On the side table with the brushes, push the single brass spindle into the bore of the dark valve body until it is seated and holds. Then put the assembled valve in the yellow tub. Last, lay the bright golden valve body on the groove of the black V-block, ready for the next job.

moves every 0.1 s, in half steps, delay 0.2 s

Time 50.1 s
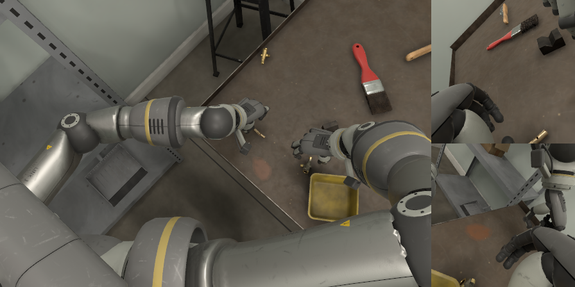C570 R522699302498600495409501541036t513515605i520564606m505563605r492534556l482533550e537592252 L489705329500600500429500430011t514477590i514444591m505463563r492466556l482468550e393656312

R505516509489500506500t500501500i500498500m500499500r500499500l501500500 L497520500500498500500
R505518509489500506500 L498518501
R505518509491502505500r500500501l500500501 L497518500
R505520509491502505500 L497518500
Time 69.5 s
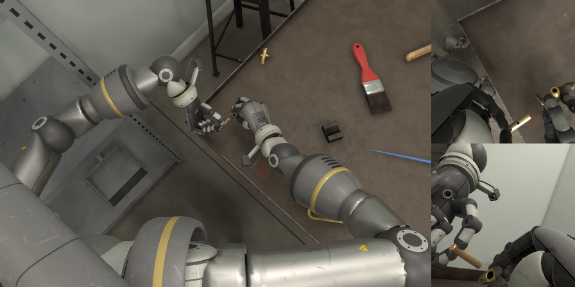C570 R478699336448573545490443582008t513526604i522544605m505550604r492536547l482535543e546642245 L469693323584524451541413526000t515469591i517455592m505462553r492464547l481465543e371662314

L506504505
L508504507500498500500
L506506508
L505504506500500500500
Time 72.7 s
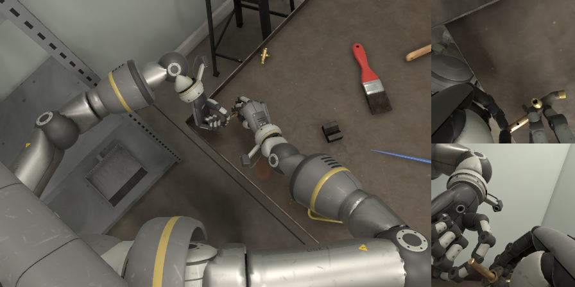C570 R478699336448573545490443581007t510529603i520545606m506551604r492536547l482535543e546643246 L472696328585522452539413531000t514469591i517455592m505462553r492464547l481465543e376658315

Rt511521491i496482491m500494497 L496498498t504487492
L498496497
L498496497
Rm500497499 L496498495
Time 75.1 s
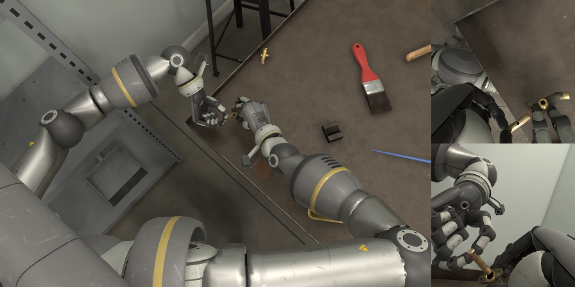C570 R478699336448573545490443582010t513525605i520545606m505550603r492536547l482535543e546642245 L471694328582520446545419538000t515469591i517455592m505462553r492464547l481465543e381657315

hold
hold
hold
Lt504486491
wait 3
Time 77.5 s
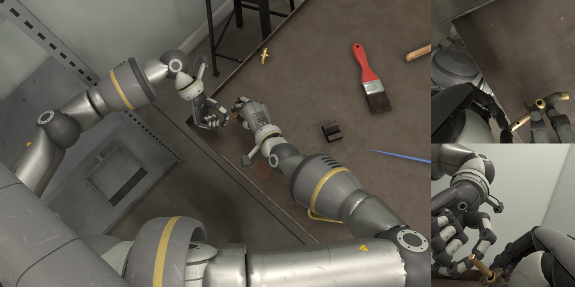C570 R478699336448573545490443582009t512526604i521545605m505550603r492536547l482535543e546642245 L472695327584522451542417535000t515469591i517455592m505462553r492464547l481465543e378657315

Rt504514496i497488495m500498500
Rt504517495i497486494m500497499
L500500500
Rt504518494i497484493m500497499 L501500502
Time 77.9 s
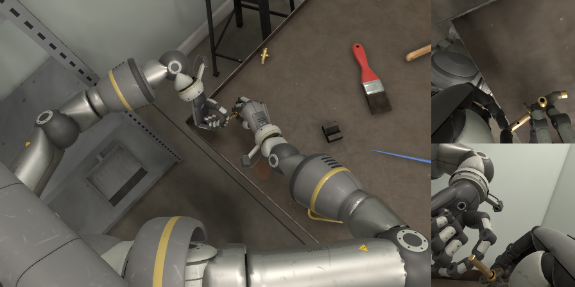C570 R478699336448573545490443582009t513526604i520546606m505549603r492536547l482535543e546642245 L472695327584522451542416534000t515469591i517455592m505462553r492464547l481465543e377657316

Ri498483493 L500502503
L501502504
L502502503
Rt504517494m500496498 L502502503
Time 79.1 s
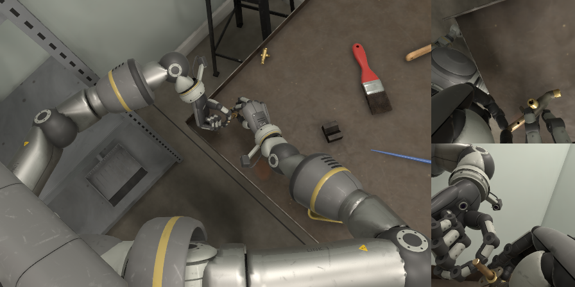C570 R478699336448573545490443582005t511527604i524544606m505547602r492536547l482535543e546642245 L473696328587528459543417536000t515469591i517455592m505462553r492464547l481465543e376657316

L502502503
L501502504
Rm500499500 L502502503
L502502503
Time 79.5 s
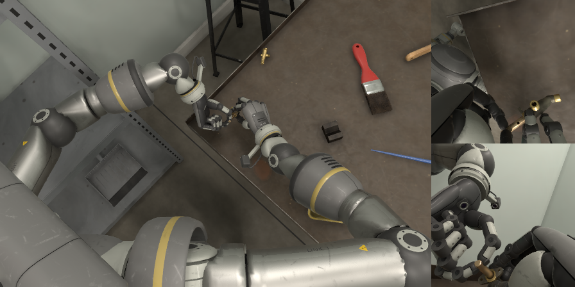C570 R478699336448573545490443582006t513527604i521545606m505545601r492536547l482535543e546642245 L474696328588530463544418538000t515469591i517455592m505462553r492464547l481465543e376656316

hold
L500502503t504486491i501510493
hold
L501502502
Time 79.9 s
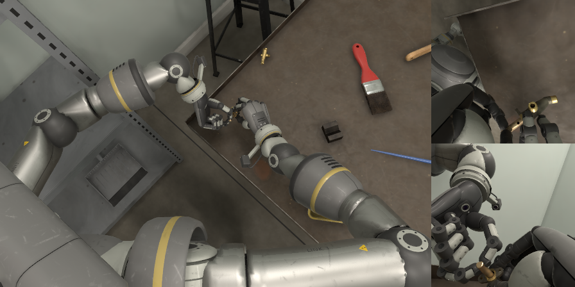C570 R478699336448573545490443582006t513527604i521545606m505545602r492536547l482535543e546642245 L474697329588530463544418537000t515469591i517455592m505462553r492464547l481465543e377656316

hold
Rm500501501 L500500500
L500500500500498500500
L500500500498496497500
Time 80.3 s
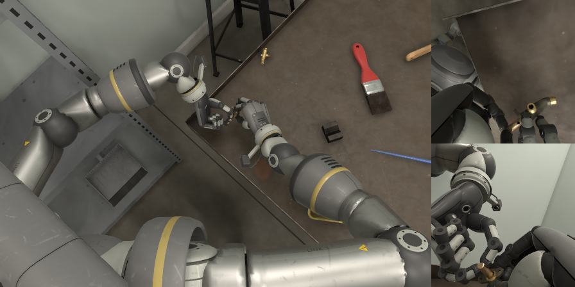C570 R478699336448573545490443582006t513526604i521545606m505545602r492536547l482535543e546642245 L474697329588530463544418538000t516469591i517455591m505462553r492464547l481465543e377656316

L498500501494494492500
L498502501492492486500
L500504503489490483500e481522495
Rt505517494m500499499 L501504502488490481500
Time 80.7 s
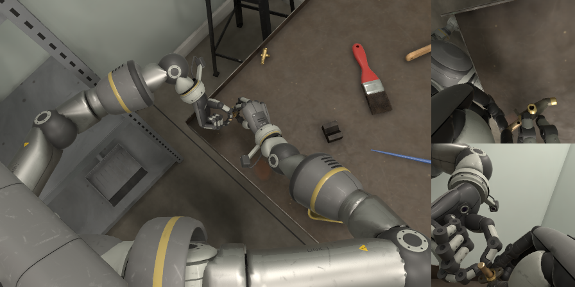C570 R478699336448573545490443582007t513527604i521545606m505546602r492536547l482535543e546642245 L474697329590525465539418541000t516469591i517455591m505462553r492464547l481465543e376658316

Rt506519493i494482491m500498499 L501502502489490483500
R500498500t507521492i494481490m500496498 L500502500491488485500
Rt507524490i494480489 L500504503493488485500
Rt507525490i493479489m500495498 L500504503495490486500
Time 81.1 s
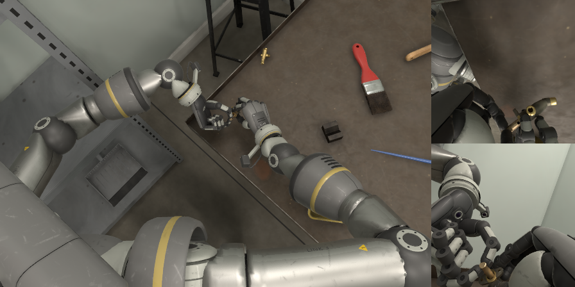C570 R478699336448573545490443582006t512527604i522545606m505546602r492536547l482535543e546643246 L475697330595511471525417550000t516469591i517455591m505462553r492464547l481465543e372663314

L500504503494492489500
Rt509524489 L500504503497494492500i501509495
L501504504499496496500
hold
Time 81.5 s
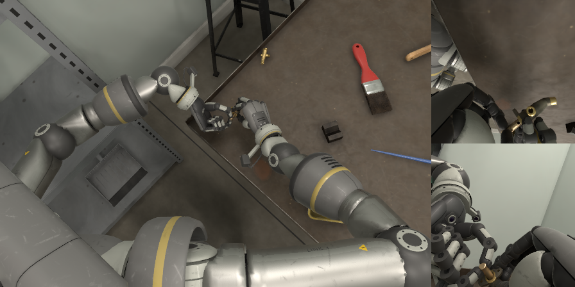C570 R478699336448573545490443582005t511527604i520545606m505545602r492536547l482535543e546643246 L475697330597501477514418555000t516469591i517456591m505462553r492464547l481465543e368668312

hold
hold
Rt504524488i496482491m499496498 Lt504480485i503514491
Rt504521488m499496497 Li503516489
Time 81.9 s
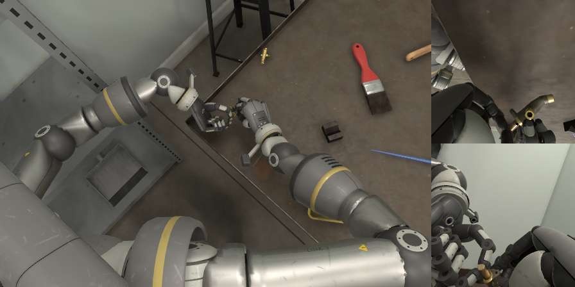C570 R478699336449573545490443581000t512536601i519542605m505543601r492536547l482535543e546643246 L475697330598499478512418555000t516468591i516455591m505462553r492464547l481465543e368669311

Rt504522488i495483492m500493497
Rt501491505i502502501m501506504r500498509l500498507 L502502503
Rt501493505m501502504
Rt501496504m499500503 L504500505
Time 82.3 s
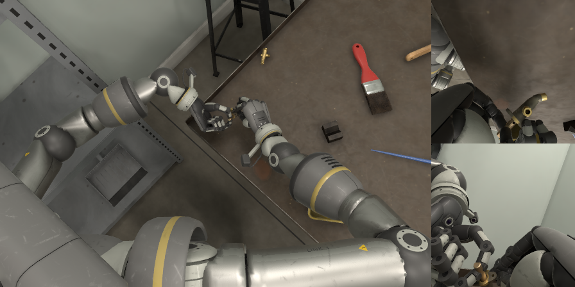C570 R478699336448573545490443581000t512541600i519540605m505544602r492536547l482535543e546643246 L475697330598499478512418555000t517467590i516455591m505462553r492464547l481465543e368669311

Rt502500502m500497501r500500502 L504500505
Ri499499500m500496500
Rt504512495i497492497m499492496r500500499l501500499 L502500503
Rt506524488i496486494m499486492r500500497l501500498
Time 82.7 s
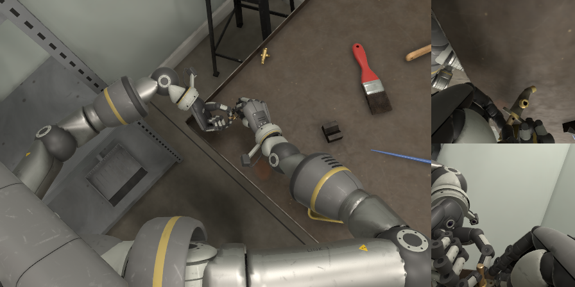C570 R478699336448573545490443581000t510537604i520543606m505546606r492534556l482533549e546642246 L475698331598500478512418556000t519466590i516455591m505462553r492464547l481465543e368669311

Rt507526485i496486493m499484491 Lt499483487
Rt508529482i495483491m500483489l500500498
Rr500500498l500500498 L501502502
R500506500t506525484i496488493m500484490r500500498 L502504499
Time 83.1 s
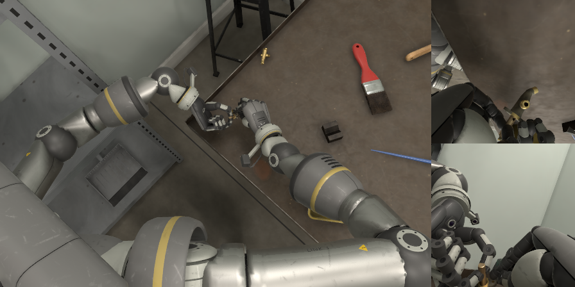C570 R478699336448573545490443581000t509541603i518539604m502544605r492534553l483533548e546643246 L475698331598499478512418556000t519466590i516455591m505462553r492464547l481465543e369669311

R500510500t504520488i497492495m499487492r500500498l500500498 L502508499
R500514500t504518490i497494496m499488493r500500498 L500512500
R502518499t505526483i496490494m498484490r500500498l500501498 L500516500
R500520500r500500498 L502520499
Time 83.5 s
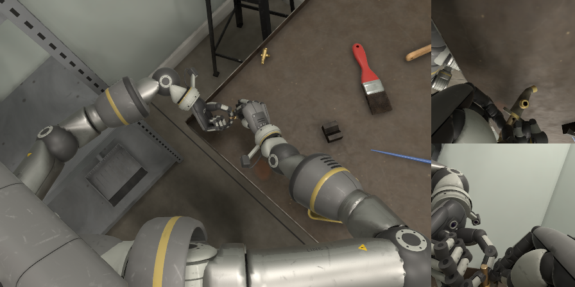C570 R478700336448573545490443581000t512543602i519536603m506544605r492534551l482533545e546643246 L475699331598499478512418555000t520466590i516455591m505462553r492464547l481465543e369670311

R500520500i496491495m498484490r500501498 L502520499
R499516498t504524484l500501499 L500516500
R500512500i496490494 L500512500
R504504502i497489494r500501499l500501499
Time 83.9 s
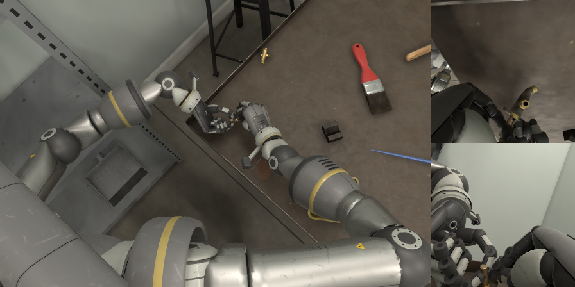C570 R478704336448573545490443581000t512544602i519536603m505544605r492534549l482534544e545646246 L475703331598500478512418555000t519466590i516455591m505462553r492464547l481465543e370671310

R506496505 Lt498483488i504516489
R509488508
R512482509500498500500r499501499
R512478509500494497500 L500500500497500500500
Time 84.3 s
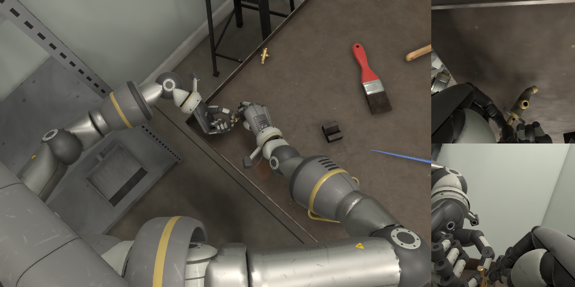C570 R478705337448573545490443582000t512544602i518536603m505544605r492535548l482535543e545647246 L475704331598500478512418555000t519466590i516455591m505462553r492464547l481465543e371672309

R509476508500488493500 L501498502496498501500
R506476508498484491500 L501498502494498502500
R505478506499482488500 L500496503492498503500
R504480505499482488500 L502498503491496505500t498484487i504517488
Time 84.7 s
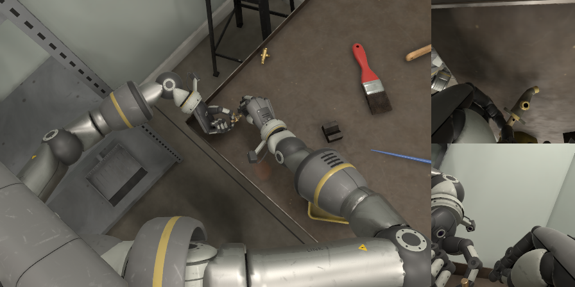C570 R480700338448575541483444581000t512544602i518536603m505544605r491536547l482535543e546643246 L475704331598499479512419557000t519466590i516455591m505462553r492464547l481465543e371672309

R504482505500484490500 L502498503489496506500
R504482505498484491500 L502498503489496506500
R502484503498484491500 L502496503491496505500
R501484502500484490500 L502496503489496506500
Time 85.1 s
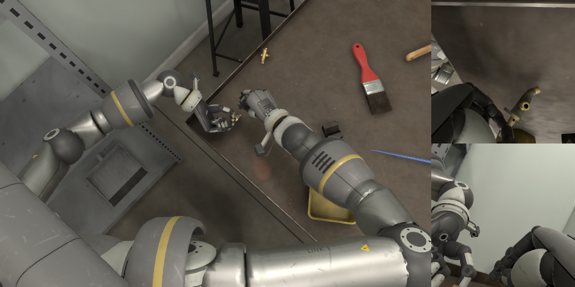C570 R481696339449579534469446578000t512544602i518536603m505544605r491536547l482535543e546640247 L476704332598501481513424563000t518466590i516455591m505462553r492464547l481465543e372672310

R500486500499482488500 L502496503488496507500
R499486498499480488500 L504496505485494507500
R495488496497478487500 L505498506482494509500e512486506
R492488496496476485500 L505498506480494510500t497483487i504517487e513478510
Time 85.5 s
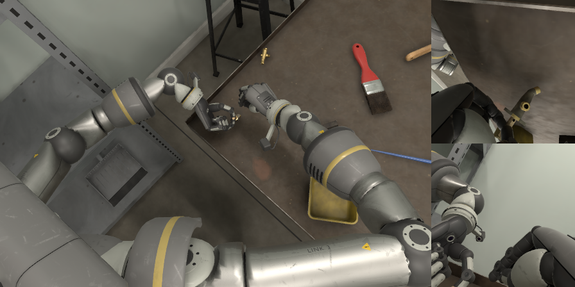C570 R482693340452583528455449573000t512544602i518536603m505544605r491536547l482535543e546637248 L476703333599504484514430570000t518466590i516455591m505463553r492464547l481465543e374671310

R490486497498476484500 L503496508482492509500e512478509
R489488496498476484500 L503498508482492509500e510480507
R489488496498474484500 L503498508483494508500
R492488499499476486500 L503500508485494507500
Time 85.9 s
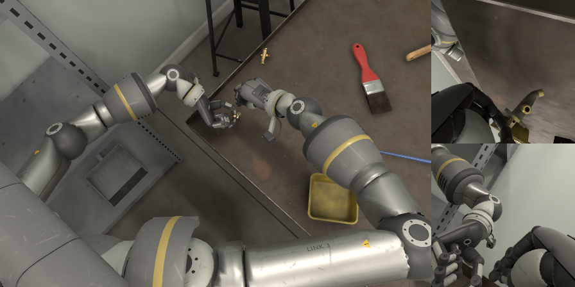C570 R480690339457588518437456564000t512544602i518536603m505544605r491536547l482535543e546636251 L477703335599509489514442580000t517466590i516455591m505463553r492464547l481465543e376667311

R493486498499478486500 L502500506486496505500
R494488495499482488500 L502498503491496505500
R493492498500486493500 L501498502494496502500
R496496501499492496500 L501500502497498502500
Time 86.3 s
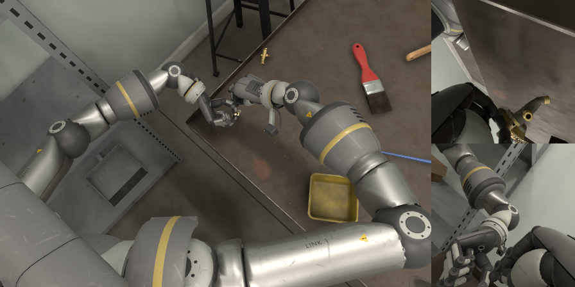C570 R479687338465593511423465553000t512544602i518536603m505544605r491536547l482535543e545637254 L478703336599513491514452587000t514466590i516455591m505463553r492464547l481465543e379666312

R500498500500496497500 L498502501498500501500t502484488
L500500500
hold
hold
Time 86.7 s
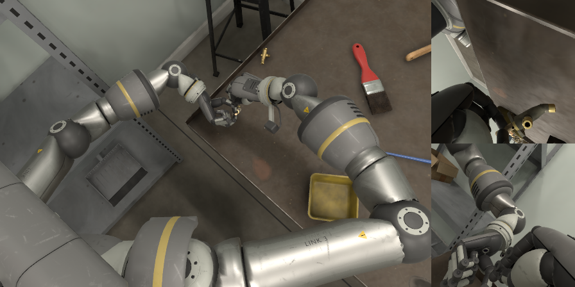C570 R478687337467594509419467548000t512544602i518536603m505544605r491536547l482535543e545637256 L478703336599514492513454588000t512466590i516455591m505463553r492464547l481465543e380665312

Rt504521487i497490495m499488494
Rt504515492i500501500m499486490
Rt501490503i502520505m498485480r500500501l500500501
Rt498465505i497543503m497487467r501498503
Rt499453503i494548500m499492462r501497505l501498504
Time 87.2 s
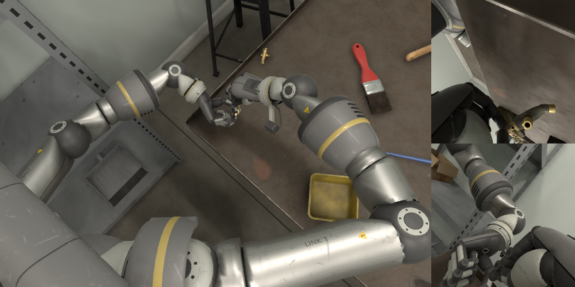C570 R478687338467594509419467548000t512544602i519537604m507544605r491536547l482535543e545637256 L478703336599514492513454588000t512466590i516455591m505463553r492464547l481465543e380666312

Rt498451503i493536496m500492463r500499504l500499504
Rt501470497m501503484r500500503l500499503
Rt501485497r500500502
Rl500500501
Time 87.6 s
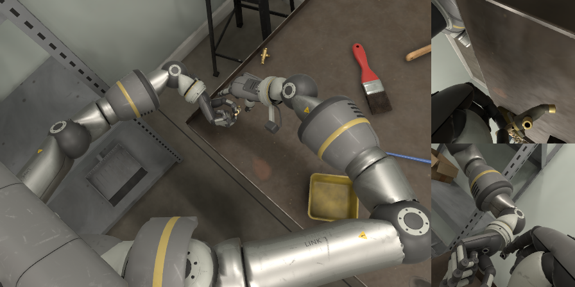C570 R478687338467594509419467548048t511501606i514586605m504536566r492534552l482534547e545637256 L478703336599514492513454588000t512466590i516455591m505463553r492464547l481465543e380666312

Rm500500499r500500503l501499503
R500500500501496502500
R500502497502492503500 L499498496500502497500
R502504496504488505500 L500498493501504494500
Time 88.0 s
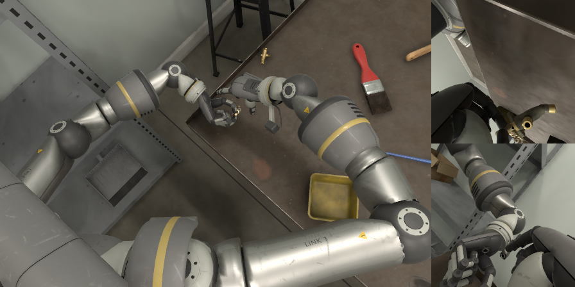C570 R478687337467594509419467548060t512490603i513589604m505536563r492534554l482533549e545637256 L478703336599514492513454588000t512466590i516455591m505463553r492464547l481465543e380666312

R504506495505484506500 L498498491501506494500
R505506494508480507500 L498496491502506493500
R504506492509478508500 L498496491501506492500
R505506494509476508500 L497496490501506492500t504484489e498500501
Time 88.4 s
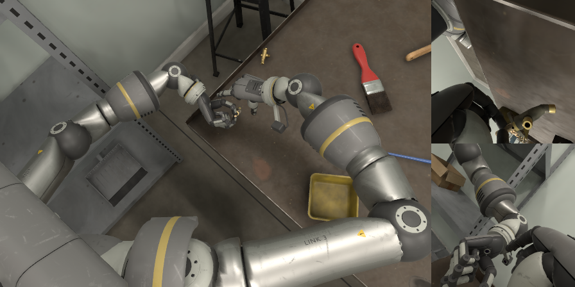C570 R479687337462592508416462538060t512490603i513589604m505536563r492534556l482533550e544638257 L478702335599510489515453587000t512466590i516455591m505463553r492464547l481465543e380666311

R505508494509476508500 L499496488501506492500
R507508492509476508500 L499496488503508490500
R505506491509476508500 L499498488503508490500
R507506492509476508500 L500496490501506492500
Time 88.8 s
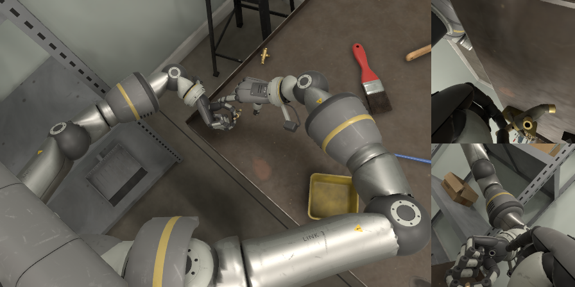C570 R480689335456590508413456523060t512490603i513589604m505536563r492534556l482533550e544640259 L477701333599505485515451586000t512466590i516456591m505463553r492464547l481465543e379667311

R505506494509476508500e493506520 L499496488501506492500
R505508494508476507500 L497496490501508492500
R505506494508476507500 L497496490502508493500
R505508494507476510500 L499496488504506492500
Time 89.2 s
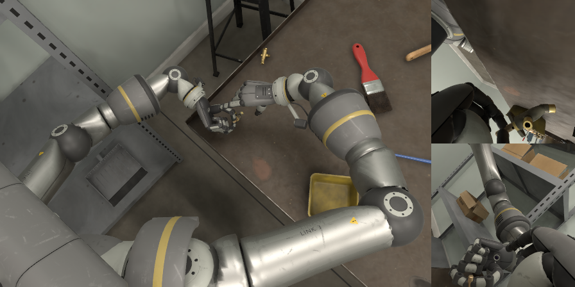C570 R481690333449586505414449501060t512490603i513589604m505536563r492534556l482533550e542642262 L477700330598498479517449584000t512467590i516456591m505463553r492464547l481465543e379668310

R505508494507476510500 L499498488503506490500
R505508494509476508500 L498498491501508492500
R507506492509476508500 L500496490501508492500t505483489
R505506494509474508500 L499496488501506492500
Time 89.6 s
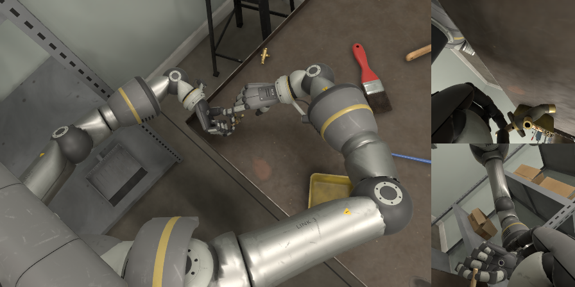C570 R482691332443582500419444483060t512490603i513589604m505536563r492534556l482533550e540645266 L476700327596492474518446582000t512467590i516456591m505463553r492464547l481465543e379669310

R504508492509476508500 L499496488501506492500
R505508494508476507500 L497496490501508492500
R505506494508476507500 L499496488503508490500
R504506495509476508500 L499498488503506490500
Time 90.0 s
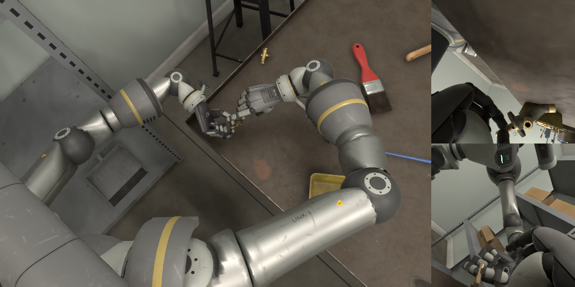C570 R483693330438578495428441465060t512490603i513589604m505536563r492534556l482533550e538648271 L476698325594486469518444581000t513467590i516456591m505463553r492464547l481465543e380671309

R504508495509476508500 L499498488501506492500
R505506494508478507500 L500498490502506493500
R504504495506482505500 L500496493501506494500
R502504496505488504500 L500496493502504496500
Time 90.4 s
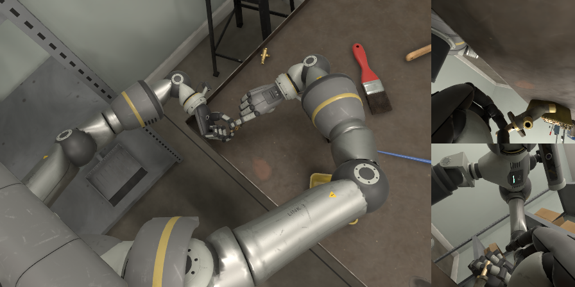C570 R483694329435575488439439448060t512490603i513589604m505536563r492534556l482533550e535651275 L476698322591481464519442579000t513467590i516456591m505463553r492464547l481465543e380672308

R500504497502490503500 L499498496502502496500
R502502499501494502500 L499500498500502497500
hold
hold
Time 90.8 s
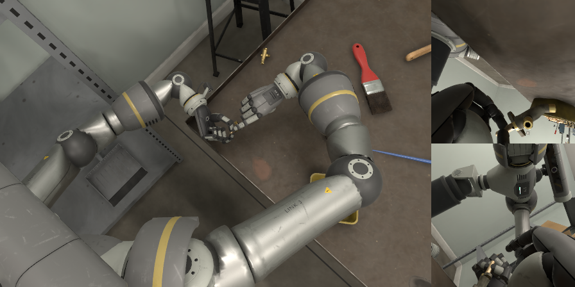C570 R484695328434574484446439441060t512490603i513589604m505536563r492534556l482533550e533652278 L475697321590478462519440578000t513467590i516456591m505463553r492464547l481465543e381672308

hold
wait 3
Lt506483489
hold
hold
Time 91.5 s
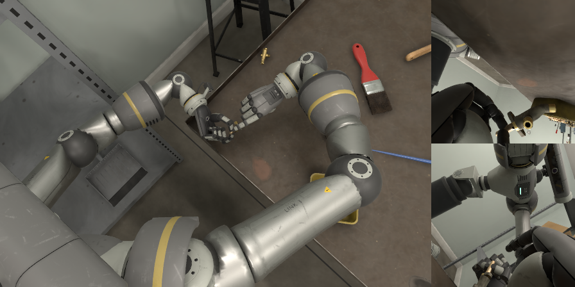C570 R484695328434574484446440441060t512490603i513589604m505536563r492534556l482533550e533652278 L475697321590478461519441578000t513467590i516456591m505463553r492464547l481465543e381672308

hold
hold
hold
R496504498
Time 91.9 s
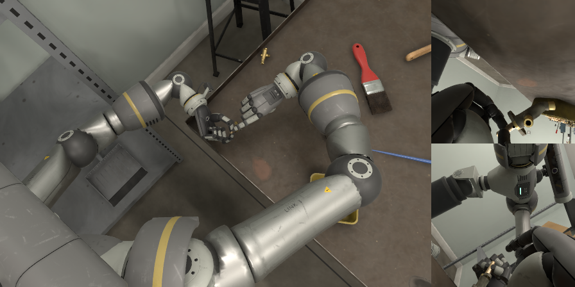C570 R484695328434574484446440441060t512490603i513589604m505536563r492534556l482533550e533652278 L475697321590478461519441578000t514467590i516456591m505463553r492464547l481465543e381672308

R493506498
R490510497502500499500
R489512496
R489512496
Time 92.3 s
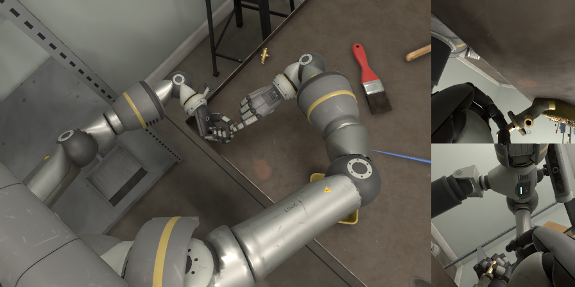C570 R483696327434574484446440441060t512490603i513589604m505536563r492534556l482533550e533653278 L475697321590478461519441578000t514467590i516456591m505463553r492464547l481465543e381672308

R489512496
R489512496502502499500
R489510496
R492510496
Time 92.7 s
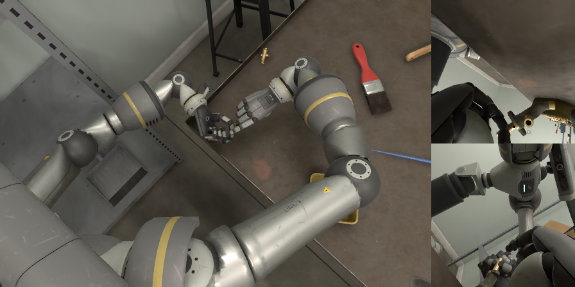C570 R481699327435574485446440441060t512490603i513589604m505536563r492534556l482533550e533654278 L475697321590478461519441578000t514467590i516456591m505463553r492464547l481465543e381672308

R493508498500500497500
R494504499
R498500501500500500500
R500500500
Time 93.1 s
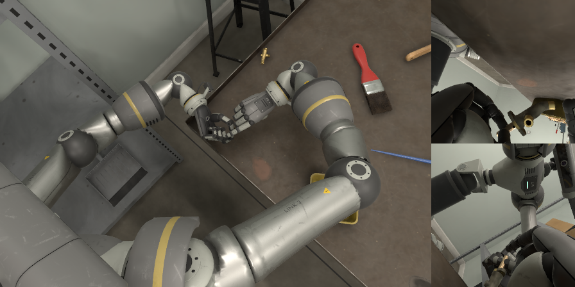C570 R479700326435575486445441441060t512490603i513589604m505536563r492534556l482533550e533654277 L475697321590478461519441578000t514467590i516456591m505463553r492464547l481465543e381672308

hold
hold
R500500500
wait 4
Rt500507501i499492501
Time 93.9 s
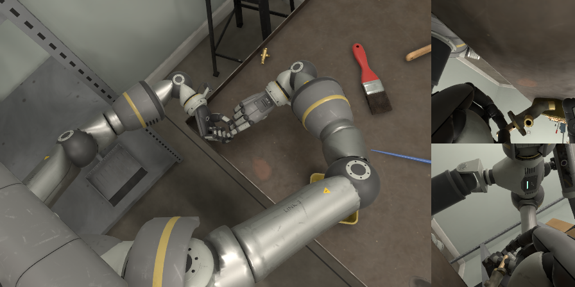C570 R479701326435575486445441441060t512490603i513589604m505536563r492534556l482533550e533654277 L475697321590478461519441578000t514467590i516456591m505463553r492464547l481465543e381672308

Rt500507502i499493502
Rt500516503i500483503m500500498r500500499l500500499
Rt500503500i500497500m500500499r499500500l499500500
Rt500502500i500497500r499500500l499500500
Rt501516501i501484501m500500499r500500498l500500499 Lt506482489i504516487
